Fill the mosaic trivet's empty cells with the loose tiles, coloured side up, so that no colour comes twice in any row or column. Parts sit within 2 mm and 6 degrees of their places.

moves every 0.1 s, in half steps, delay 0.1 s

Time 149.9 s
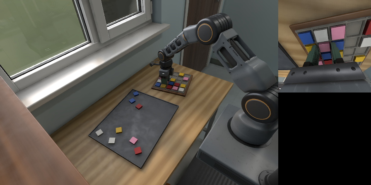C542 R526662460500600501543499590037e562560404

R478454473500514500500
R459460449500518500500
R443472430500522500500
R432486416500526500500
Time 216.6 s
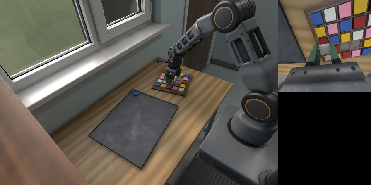C542 R535654452485599507547501588029e573546396

R555514544502494500500
R542516533502496500500
R525516520
R513516511500498500500
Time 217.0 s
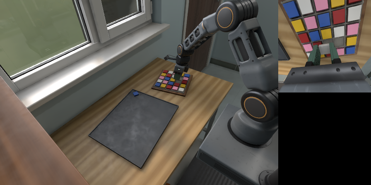C542 R547657460486599507543500590029e577549401

R506508504
hold
R500500500
hold
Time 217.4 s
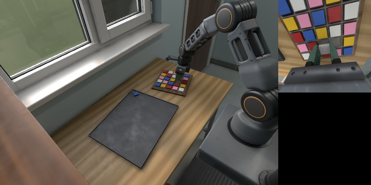C542 R548658461485599507543500590029e577549402

R498502500
R498508498
R498516498
R500520498
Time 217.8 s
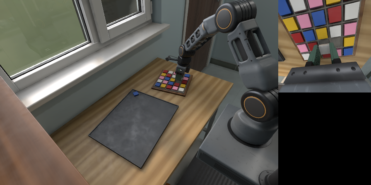C542 R547660461486599507543500590029e576550402

R500516500502500500500
R500510500
R500506500
hold
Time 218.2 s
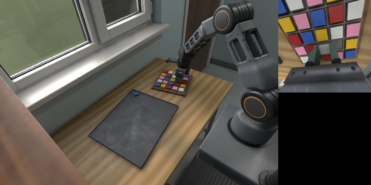C542 R547662461486599508543499590029e576552403

R500502500500500500510
R500500500500500500508
hold
hold
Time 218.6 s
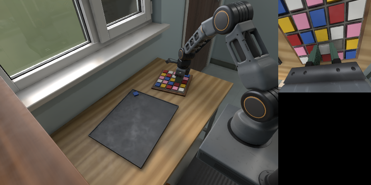C542 R547663461486599508543499590033e576552403

hold
hold
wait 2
R500488500
R498476498
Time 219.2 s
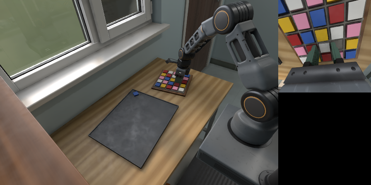C542 R547663461486599508543499590037e576551403

R484464493498506498500
R463460488496514498500
R437466482494522496500
R416476473494526496500
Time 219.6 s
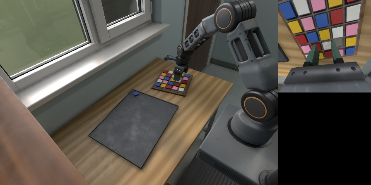C542 R540654459488599506551501586037e574548399

R402490468494528496500
R396496467494528496500
R396500467494530496500
R398500469494530496500
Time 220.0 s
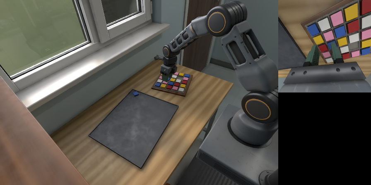C542 R519653452492600504567502574037e563551396

R398502467496530496500
R396502467496528496500
R396504467496528494500
R398508469496530494500
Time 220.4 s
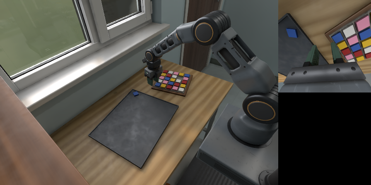C542 R500653446495600503580502560037e551559394

R408514472496528496500
R420518473496524498500
R439522480498518498500
R453528485500514498500
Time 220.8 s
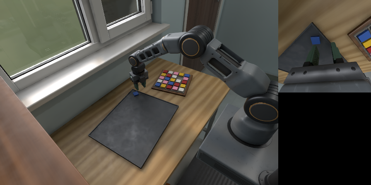C542 R480657439499600500590501543037e541571393

R473526492500510498500
R488522497498506500500
R496512498
hold
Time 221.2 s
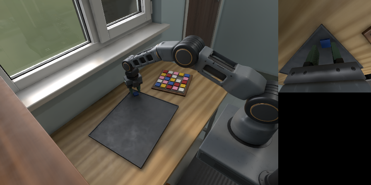C542 R476661438500600499592500538037e539576393

hold
hold
R504510506
R507520508
R507522508
